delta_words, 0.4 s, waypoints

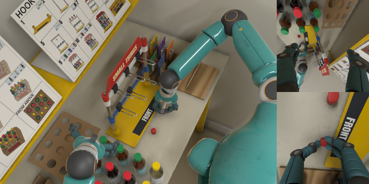R 37 1183 642, -7 100 1, -97 -7 22, 9, tips 0 -13 145, 12 12 146, -12 13 146. L -194 905 401, -6 76 64, -87 -35 34, 126, tips 0 75 145, 12 -74 147, -12 -74 147. Base. Camera 1208, -5 85 53, 100 6 0

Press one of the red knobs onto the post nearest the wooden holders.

R right 10 up 40 tipaway 0 close 9t500517492i500488495m500487495 L left 1 down 1 away 1 tipaway 0 B500500500
